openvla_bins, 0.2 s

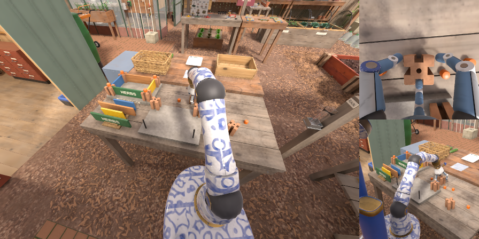R 110 -172 900, 12 32 94, 68 66 -32, 78, tips 0 -47 146, 40 24 147, -40 23 147. Base. Camera 642, 0 -64 -77

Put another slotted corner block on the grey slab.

128 128 128 128 128 128 110 128 135 128 122 125 128 134 125 128 128 128 128
